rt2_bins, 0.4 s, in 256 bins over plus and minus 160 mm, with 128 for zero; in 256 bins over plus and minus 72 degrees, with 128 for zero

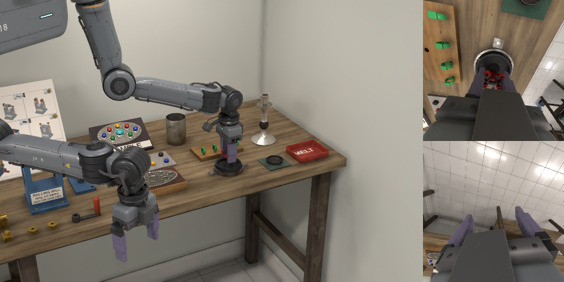R 507 -80 165, 0 0 -100, 0 -100 0, 94. L 302 560 52, 0 0 -100, 89 -45 0, 38. Base. Camera 1329 -864 1009, -54 70 -46, 79 61 -1

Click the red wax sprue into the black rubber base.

0 128 128 128 128 128 128 0 130 130 133 129 127 128 119 128 128 128
